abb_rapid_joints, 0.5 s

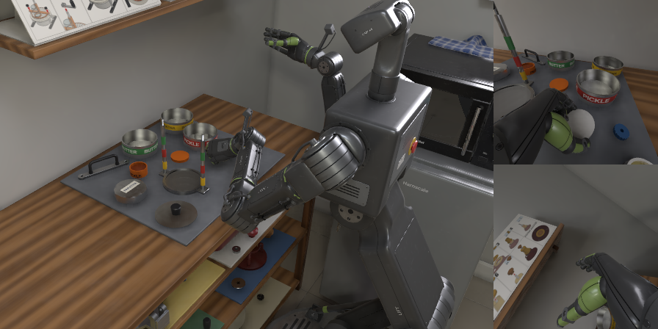R joints 21 12 16 140 14 -68 98, 494 -294 391, 85 51 13, 52 -85 -3, 96, tips 15 -12 123, 21 106 124, 4 106 125, -13 107 122, -28 104 102. L joints 40 3 -64 86 -6 -72 111, 542 -103 22, 31 -54 -78, -86 -50 0, 41, tips 16 -6 124, 15 -81 125, 6 -44 69, -10 -40 61, -21 -40 56. Torso joints 442. Base. Camera -253 1057 933, 42 -71 -56, -84 -54 5
T_ROB_R: MoveAbsJ [21.4,12.4,15.8,139.6,13.5,-67.7,97.5], vmax, fine, tool0;
T_ROB_R: g_MoveTo 96.0;
T_ROB_R: Set_thumb [14.9,-12.0,123.1];
T_ROB_R: Set_index [21.1,105.6,124.2];
T_ROB_R: Set_middle [3.9,106.3,125.3];
T_ROB_R: Set_ring [-12.5,106.7,121.6];
T_ROB_R: Set_little [-28.1,104.3,102.2];
T_ROB_L: MoveAbsJ [39.9,3.0,-63.5,86.5,-5.6,-72.4,111.0], vmax, fine, tool0;
T_ROB_L: g_MoveTo 41.2;
T_ROB_L: Set_thumb [15.6,-6.3,124.4];
T_ROB_L: Set_index [15.0,-81.2,125.4];
T_ROB_L: Set_middle [5.9,-43.8,69.2];
T_ROB_L: Set_ring [-9.7,-40.1,61.1];
T_ROB_L: Set_little [-21.0,-39.6,55.8];
Set_torso [442.2];
Set_base [0.0,0.0,0.0];

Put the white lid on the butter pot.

T_ROB_R: MoveAbsJ [21.5,12.5,15.8,139.8,13.5,-68.0,97.6], vmax, fine, tool0;
T_ROB_L: MoveAbsJ [42.5,3.0,-62.4,90.4,-3.1,-77.5,109.3], vmax, fine, tool0;
T_ROB_L: g_MoveTo 26.0;
T_ROB_L: Set_thumb [15.6,-13.3,124.4];
T_ROB_L: Set_index [16.0,-75.2,125.4];
T_ROB_L: Set_middle [5.9,-43.8,66.2];
T_ROB_L: Set_ring [-9.7,-41.0,59.1];
T_ROB_L: Set_little [-21.0,-40.6,53.8];
Set_torso [441.4];
